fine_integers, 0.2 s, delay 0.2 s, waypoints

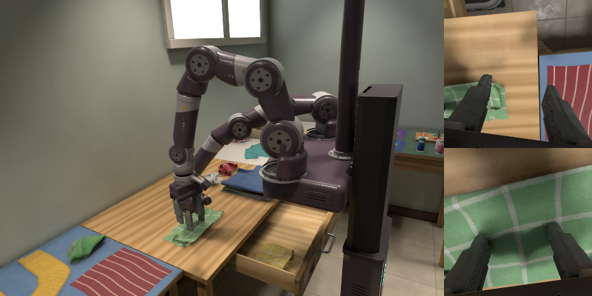R 491 90 797, 0 0 -100, -2 100 0, 69. L 357 269 972, 1 0 -100, 25 97 0, 60. Base. Camera -233 898 1485, 54 -78 -32, -83 -55 -7
49118,8964,79686,337,-31399,-14,6874,35667,26910,97248,3953,31100,3,5989,0,0,0

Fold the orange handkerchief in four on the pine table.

49118,8942,79181,572,-31387,-39,6874,35656,26914,97246,3950,31112,52,6049,0,50,1
